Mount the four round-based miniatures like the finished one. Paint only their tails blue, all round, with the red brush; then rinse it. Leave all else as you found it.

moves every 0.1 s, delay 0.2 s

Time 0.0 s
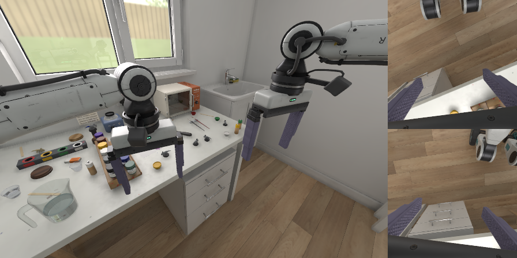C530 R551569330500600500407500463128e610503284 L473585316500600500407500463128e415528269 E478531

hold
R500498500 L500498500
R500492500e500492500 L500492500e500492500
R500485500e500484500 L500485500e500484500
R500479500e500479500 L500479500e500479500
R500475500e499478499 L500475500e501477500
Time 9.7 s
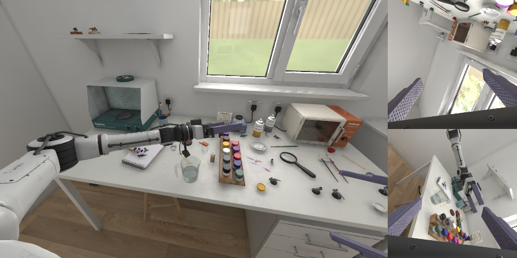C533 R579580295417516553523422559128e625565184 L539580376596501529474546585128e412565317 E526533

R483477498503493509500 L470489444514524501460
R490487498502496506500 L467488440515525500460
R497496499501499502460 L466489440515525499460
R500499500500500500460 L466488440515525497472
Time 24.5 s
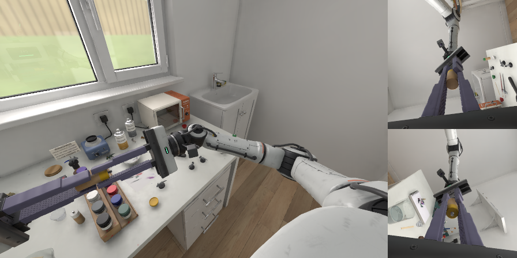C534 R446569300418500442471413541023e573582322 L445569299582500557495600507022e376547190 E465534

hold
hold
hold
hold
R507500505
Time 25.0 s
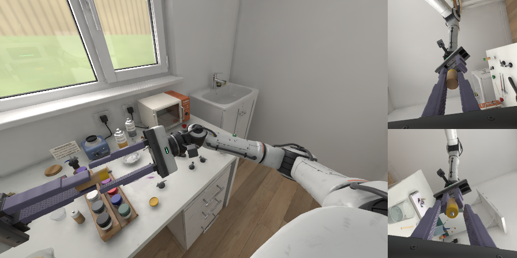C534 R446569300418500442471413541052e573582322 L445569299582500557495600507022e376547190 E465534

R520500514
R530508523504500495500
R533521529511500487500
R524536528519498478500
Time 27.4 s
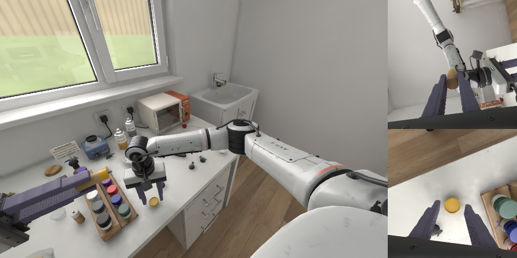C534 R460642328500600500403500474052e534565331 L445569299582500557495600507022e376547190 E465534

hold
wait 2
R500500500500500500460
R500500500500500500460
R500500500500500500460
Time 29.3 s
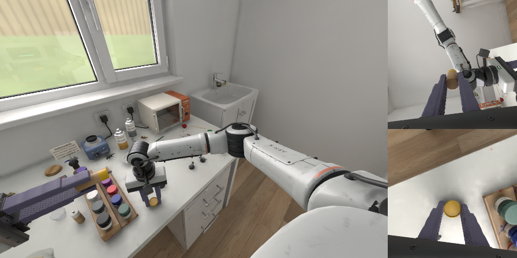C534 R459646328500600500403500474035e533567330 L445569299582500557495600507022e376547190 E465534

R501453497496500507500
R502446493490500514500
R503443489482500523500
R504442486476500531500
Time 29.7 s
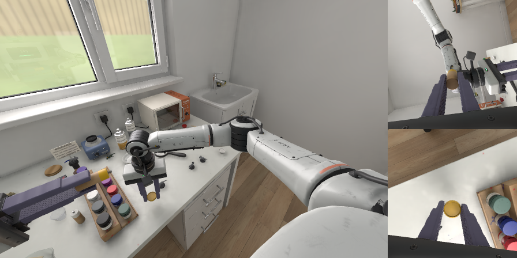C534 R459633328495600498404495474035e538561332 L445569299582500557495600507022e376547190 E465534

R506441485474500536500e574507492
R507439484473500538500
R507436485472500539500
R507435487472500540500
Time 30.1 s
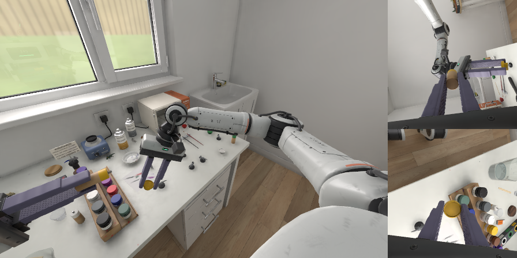C534 R461607322455583468416448483035e565561333 L445569299582500557495600507022e376547190 E465534

R503437485473500538500
R497443483476500534500
R487462482484500523500
R479482483491500512500
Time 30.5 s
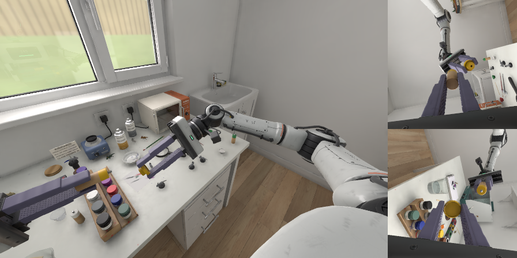C534 R464579315421527445459410513035e586569323 L445569299582500557495600507022e375547190 E465534

R484493489
R495499496499501501500
hold
hold
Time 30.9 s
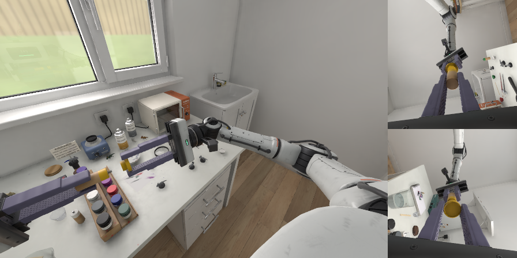C534 R458568308418500442480406528035e583578321 L445569299582500557495600507022e376547190 E465534

hold
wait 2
R499501500
hold
hold
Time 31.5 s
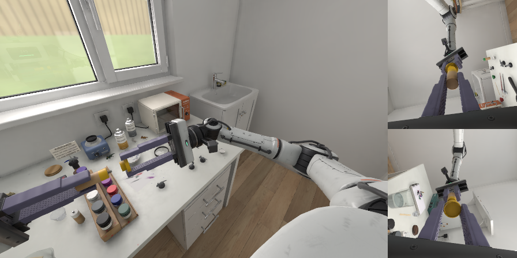C534 R458569308418500443480406528035e583578321 L445569299582500557495600507022e376547190 E465534

hold
R493500496e496498503
R487500491
R488500491
R492500494498500499500 L500500500502500501500
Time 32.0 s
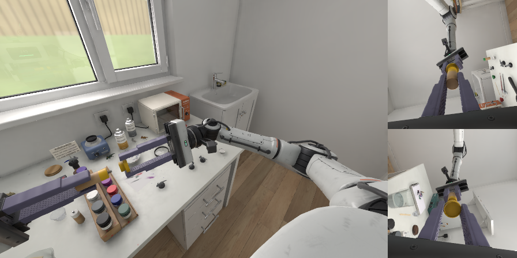C534 R456569307418500443480406528035e582578321 L445569299582500557495600507022e376547190 E465534

R496500497487500491500 L500500500513500509500
R498500499474500482500 L500500500526500518500
R499500500465500475500 L501500500536500525500
R500499500459500472500 L501500500541500529500
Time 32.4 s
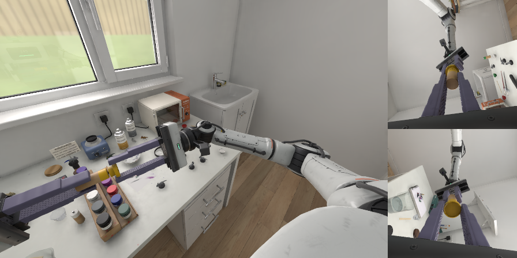C534 R453569305418500443475410536035e579578322 L445569299582500557489598516022e376548190 E465534

R500500500456500470500e503484506 L501500500543500530500
R499499500456500469500 L501500500544500530500
R499499500456500469500 L500500500544500530500
R499500499456500470500 L500500500544500530500
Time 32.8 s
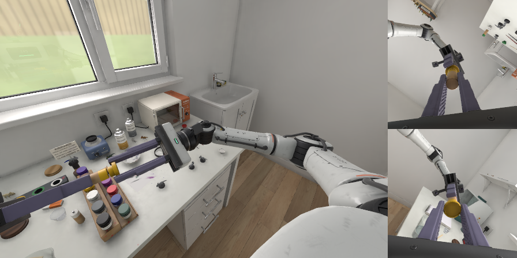C534 R453569305418500443447462576035e581572325 L445569299582500557454561565022e376553188 E465534

R500500500456501470500 L501500500544501530500
R500500500456500470500e501486504 L501500501544501530500
R500500500456500470500 L501500500544500530500
R500500499456499470500 L501500500545500530500
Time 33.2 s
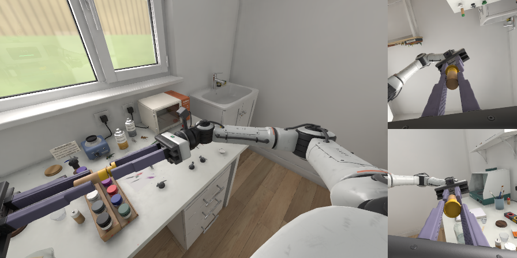C534 R452569305418500443449542575035e581566327 L445569299582500557444483581022e377559187 E465534

R500500499456500470500 L500500500545500530500e503512500
R499499499456500470500e499485504 L500499500544501530500
R499499499456499470500 L500499500544500530500
R500500500456499470500 L501500500544500530500
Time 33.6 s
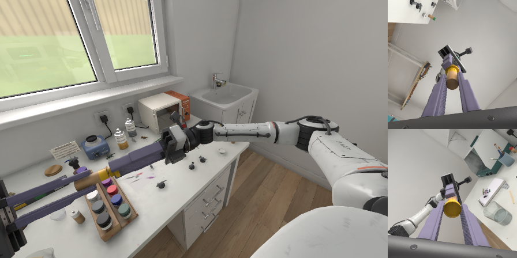C534 R452569305418500443483595526035e581560328 L445569299582500557469416545022e379565186 E465534

R500500500456500470500 L501500500544500530500
R500500499456500469500 L501500500544501530500
R500500499456500469500e497485503 L500500500544501530500
R499500500456500470500 L500500500544500531500
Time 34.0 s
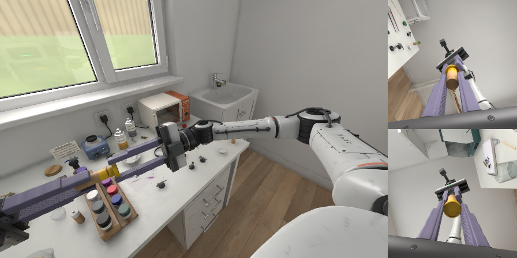C534 R452569305418500443527588460035e580554330 L445569299582500557514403481022e380571186 E465534

R499500500457499469500 L500500501544500531500
R500500500457499469500 L501500500544500530500
R500501499457500469500 L501500500544500530500
R500500499456500469500e495484502 L501500500544500531500e508513502
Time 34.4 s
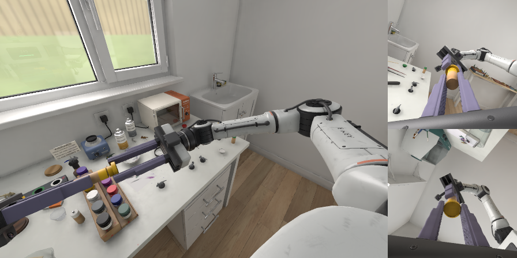C534 R452569305418500443555525420035e579549331 L445568299582500557550451428022e383578186 E465534

R499500500456500469500 L500500500544500531500
R499500500458500470500 L500500500543500530500
R499501500462500473500 L501500501538500526500
R500500501469500477500 L501500501531500522500
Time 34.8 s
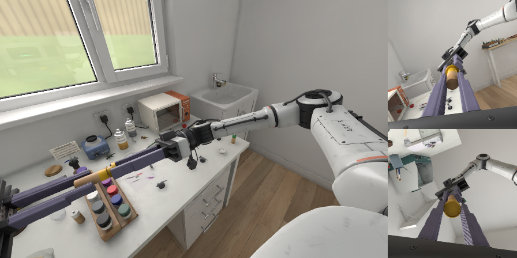C534 R452569304418499442549446431035e577543332 L445569299582500557554531422022e387585187 E465534

R499500500482500487500 L501500500518500513500
hold
R500500500500501499500
R500500500 L501500500500500500500
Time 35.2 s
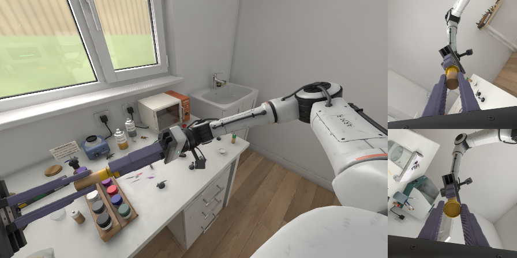C534 R452569304418499442525410465035e575539332 L445569299582500557537576447022e391590188 E465534

hold
hold
R499500500500501500513
hold
hold
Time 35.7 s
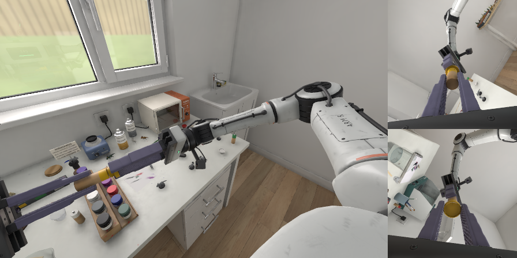C534 R452569304418500442525409466035e575539332 L445569299582500557537577448022e391591188 E465534

hold
R500500500503500501500 L500499500498500498500
R500500500514500509500 L500499500486500490500
R500500500527500519500e504506499 L500500500472500481500
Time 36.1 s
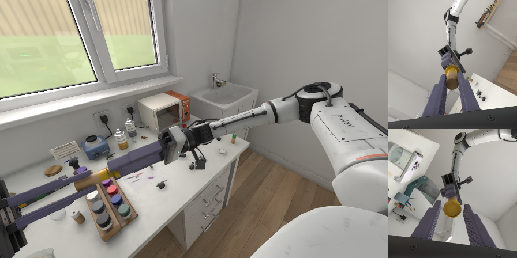C534 R452569304418500443524409465048e575539332 L445569299582500557537577447022e391590188 E465534

R501501500538500527500 L500500500462500474500e488484496
R500500500544500531500 L499500500456500469500
R500500501546500532500 L499500500454500468500
R500500501547500532500 L500500500453500468500
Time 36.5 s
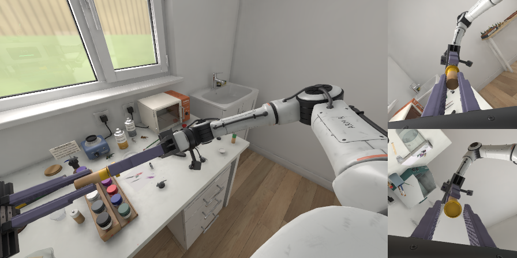C534 R452569304418500443545437436048e577541332 L445568299582500557552540425022e388586187 E465534

R500500500547500533500 L500499500453500468500
R500500500547500533500e503513498 L500500500453499467500
R500500500547500533500 L499500500453499467500
R500500500547500533500 L500500500453500467500
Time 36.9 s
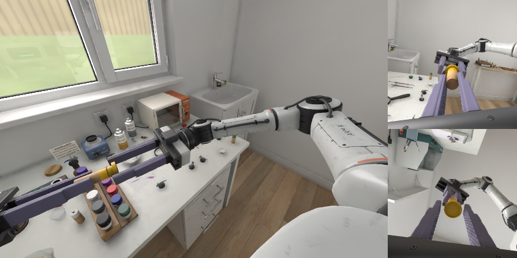C534 R452569304418500443556519420048e579548331 L445568299582500557551456426022e384578186 E465534

R500500500546500532500 L500500501453500468500
R500500500546500532500e503511497 L500500501453500468500e493481501
R500500500547500533500 L499500500453500467500
R500500500547500533500 L499500500454500467500
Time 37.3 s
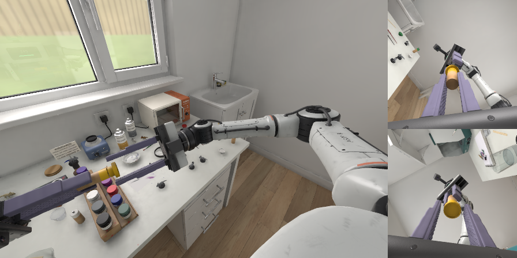C534 R452569305418500443528588461048e580555330 L445569299582500557513403481022e381572186 E465534

R500500500547500533500 L500500500454500468500
R500499499547500533500e501512497 L500500500453500468500
R500499499546500533500 L500500499453500467500
R500500500545500532500 L501500499454500468500
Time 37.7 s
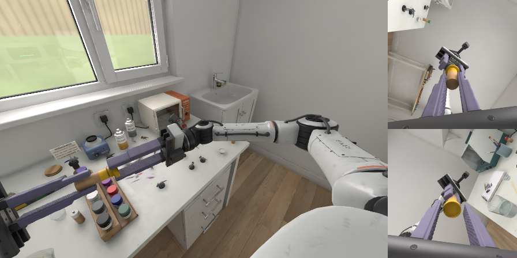C534 R452569305418500443479593531048e581561328 L445569299582500557466419548022e379565186 E465534

R500501500541500528500 L501499500459501472500
R500500500534500523500 L500500500467501477500
R500500500519500514500 L500500500481500487500
R500500500
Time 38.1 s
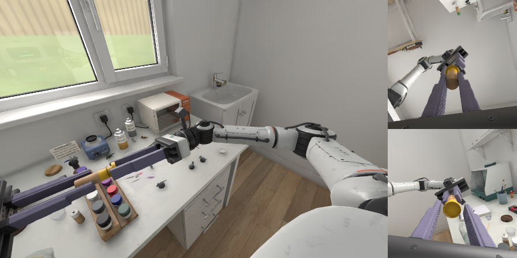C534 R452569305418500443447536577048e581566327 L445569299582500557443490582022e377559187 E465534

L500500500499500499500
hold
hold
hold
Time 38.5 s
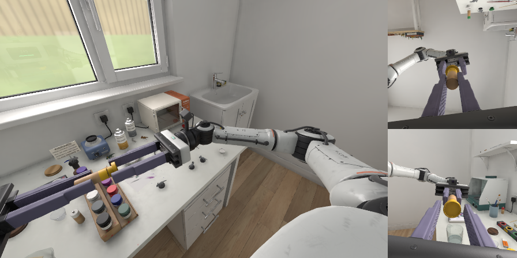C534 R452569304418500443444516581048e581568326 L445569299582500557443511582022e377558187 E465534

R500499500
hold
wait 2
R500500500501500500460
R500500500501500500460
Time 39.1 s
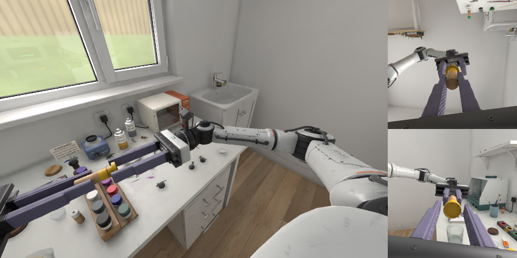C534 R452569304418500443444516581048e581568326 L445569299582500557443511582022e377558187 E465534

R500500500500500500460
R500500500500500500460
R500500500500500500490
R500500500500500500490
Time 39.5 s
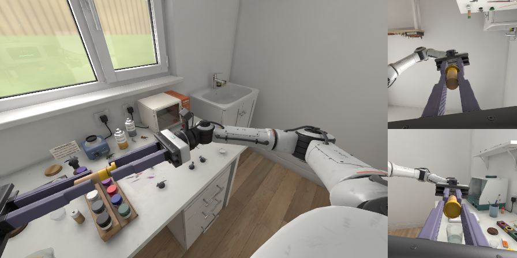C534 R452569304418500443444515581035e581568326 L445569299582500557443511582022e377558187 E465534

R500500500492500495490 L500500500508500505500e500499501
R500500500479500485500 L500500500521500515500
R500499500467500477500e501487504 L500499500533500523500
R500500500458500471500 L500500500541500529500
R500500500454499468500 L500500500546500532500
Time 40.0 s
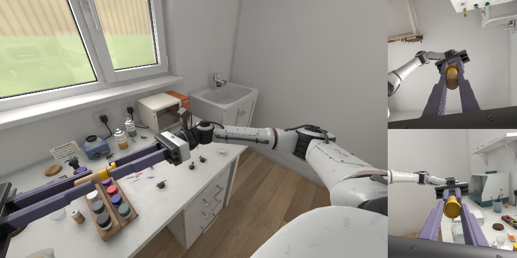C534 R452569305418500443446533578035e581567326 L445569299582500557443492582022e377558187 E465534

R500500499453499468500 L500500500547500532500
R501500499453500468500e499483504 L500500500547501532500
R501500499453499468500 L500500500547501532500
R500500500453499468500 L500500500547500532500
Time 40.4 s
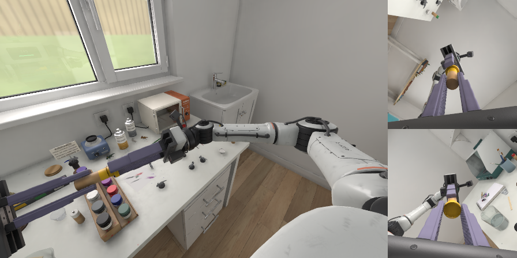C534 R452569305418500443477592533035e581561328 L445569299582500557464422552022e378564186 E465534

R500500500453499467500 L499501500547499532500
R500499499453499467500 L500500500547500532500
R500500499454500467500 L500500500547500533500e505514500
R500500500454500467500e497483503 L500501500547500533500
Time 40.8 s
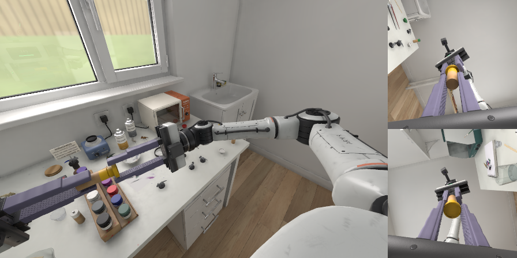C534 R452569305418500443525589463035e580555330 L445569299582500557511402484022e381571186 E465534

R500500500453500467500 L500501500547500533500
R500499500453500467500 L500500500547500533500
R500500500453500467500 L500501500546500533500
R500500500453500468500e495484503 L500501500546500533500
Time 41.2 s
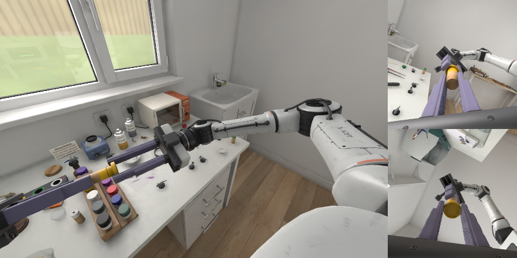C534 R452569304418500443555523420035e579548331 L445569299582499557550453428022e384578186 E465534

R500500500454500468500 L500501500547500533500
R500499501457500469500 L500501500544500531500
R500500501462500473500 L500501500538500527500e506513502
R500499501473500482500 L500500499526500519500
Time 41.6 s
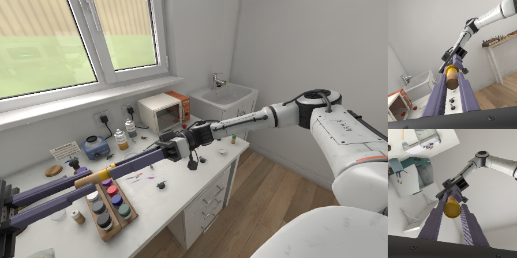C534 R452570304418500443546440434035e576543332 L445569299582500557553537424022e389587187 E465534

R500500501487501491500 L501499499512500509500
R500500501 L501499499
hold
hold
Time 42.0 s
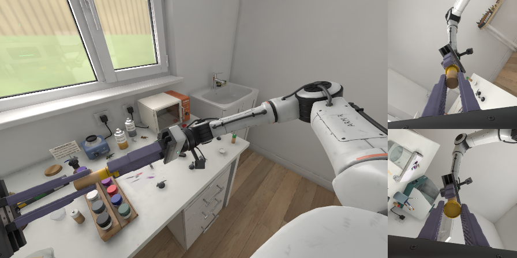C534 R452568304418500442525410465035e575538332 L445569299582500558538576447023e391590188 E465534

R500500501500500500513
hold
hold
hold
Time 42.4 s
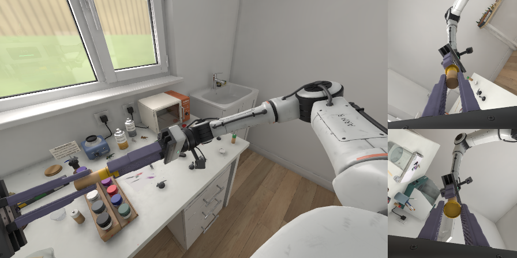C534 R452569304418500443525410465035e575538332 L445569300581500558538576447022e391590188 E465534

hold
hold
R507501504
R519501513e514496495
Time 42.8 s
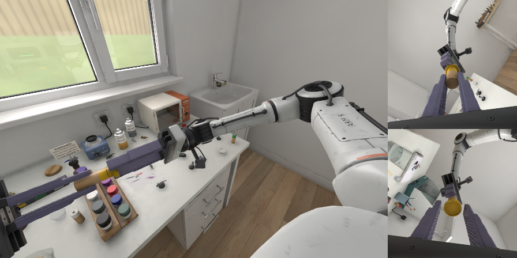C534 R452568304418500443524410465048e575538332 L445569299582500557537577447022e391590188 E465534

R526508523508499497500e518494493
R526522531521498493500e515490493
R518534534532496490500e504488497
R507542531538493487500e489483502
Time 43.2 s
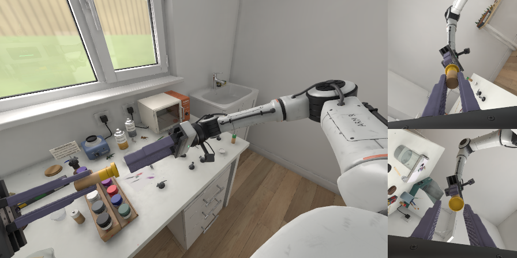C534 R460572312418508443522412457048e580537330 L445569299582500557537576447022e391590188 E465534

R499545529541489485500e475479506 L500500500495500496500
R497545528541486484500e465476507 L500500499484500489500
R498543528539483483500e459477506 L499500500473500481500
R500542529537480481500e453481505 L500500500463500474500
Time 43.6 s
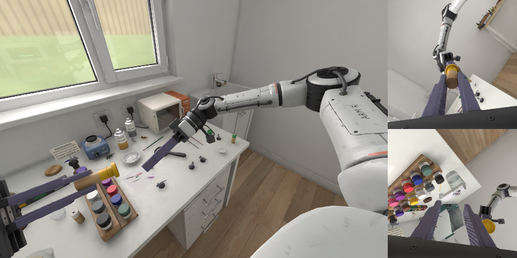C534 R463590325432555451517446417048e577530331 L445569299582500557540571442022e390590188 E465534

R500542530535477479500e445485503 L500500500458500471500
R501541530532475477500e441492500 L500500499456500470500
R501542528528476477500e439503498 L499500500456500470500
R501545524522478479500e444515497 L499500500458500470500
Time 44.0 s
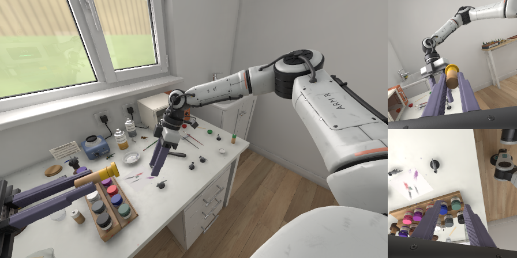C534 R463608338466591475537488408048e556523333 L445569299582500557557509418022e387584187 E465534

R502545518515483483500e455520496 L500500500465499475500
R501541510509490490500e473524498 L500500500474499482500
R501529504504496496500e489522501 L500500500485500490500
R501513500501499499500e498510501 L500500500494500496500
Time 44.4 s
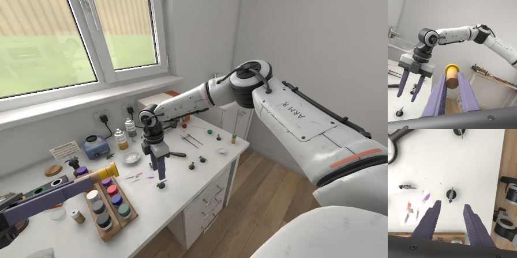C534 R463627348498600498561499421048e533528332 L445569299582500558547442433022e383577186 E465534

Re501501500
hold
hold
hold
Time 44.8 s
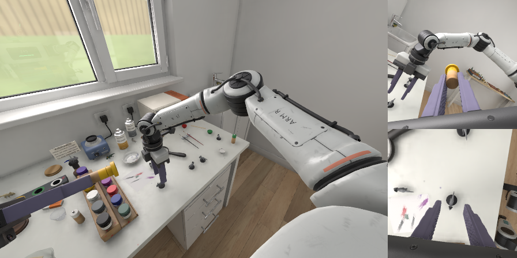C534 R464632348500600500563500422048e529533332 L445569299582500558543433439022e383576186 E465534

R499511500500503500490
R498521500500505500500
R499524501500504500500
R500521500501503500500
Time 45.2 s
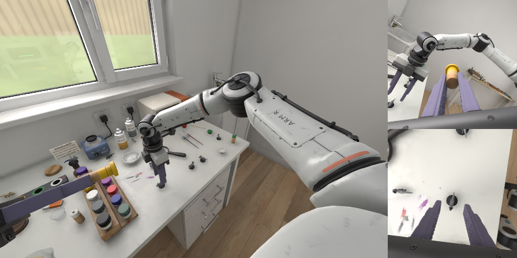C534 R463635348500600500560500420048e529534332 L445569299582500558543433439022e382576186 E465534

R500517500
R500514500500500500500
R500508500
R500503500
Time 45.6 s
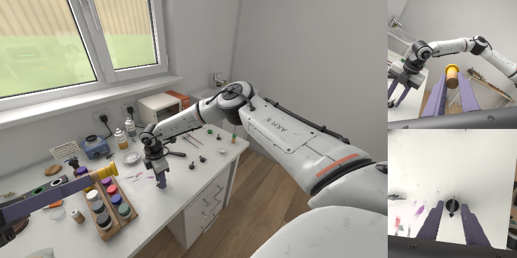C534 R463644349500600500557500418038e526539331 L445569299582500558543433439022e383576186 E465534

hold
hold
R500500500500500500462
hold
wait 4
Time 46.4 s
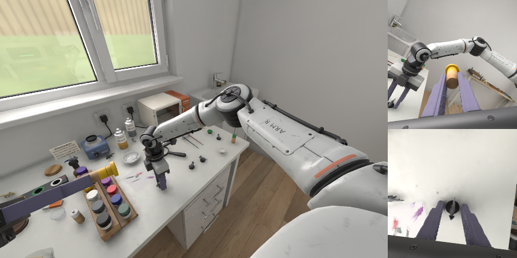C534 R463645349500600500558500418038e526541331 L445569299582500558543433439022e383576186 E465534

hold
hold
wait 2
R500482500 L500500500490500493500
R500463499499500502500 L500500500479500485500
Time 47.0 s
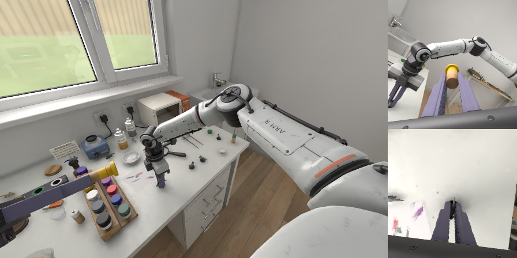C534 R463645349500600500558500418010e526541331 L445569299582500558543433439022e383576186 E465534

R500450493495500508500 L500500500469500478500
R502446485489500514500 L501500500462500473500
R503443476481500524500 L501500500459500471500
R503443468475500533500 L500500500458500471500
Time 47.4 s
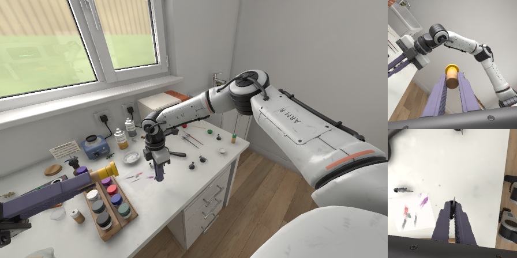C534 R463628347492600495558501418010e533533333 L445569299582500557522407469022e382573186 E465534

R504441466473500538500 L500500500457500471500
R505443468474499536500 L500500500457500470500e495483501
R503463481484499523500 L500500500458500470500
R500487495494500509500 L499500500458500471500
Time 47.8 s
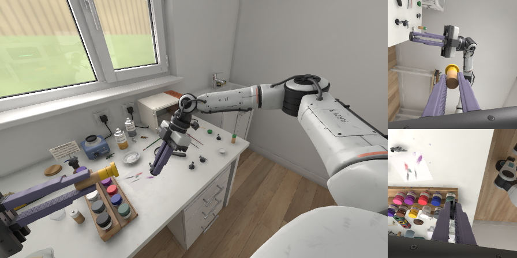C534 R465603333447577464557500418010e566535334 L445569299582500557478408532022e379567186 E465534

L499500500458500471500
L500500500458500470500
L501500500457500470500
L500500500457500470500
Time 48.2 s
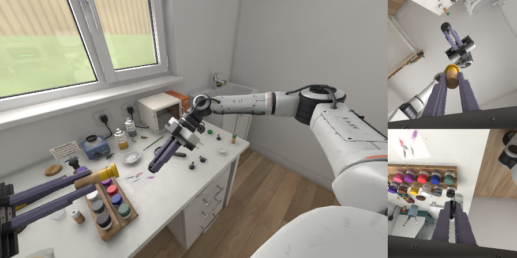C534 R465597330438565456558501418010e576541332 L445569299582500557447463576022e378561186 E465534

L500500500458500470500
L500500500458500470500
L500500500458500471500
L500500500458500471500e498484503
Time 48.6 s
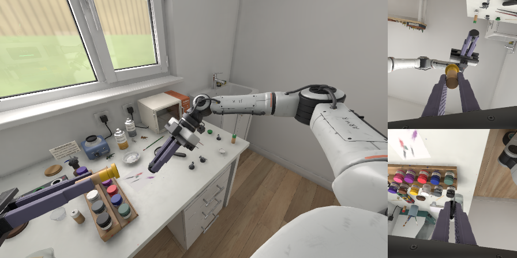C534 R465597330438565456558501418010e576541332 L445569299582500558447541575022e377556187 E465534

L500500500460500471500
R501496497498500503500 L500500500463501474500
R503473485488500516500 L500500500472501480500
R506449473478500530500 L501500500481500487500
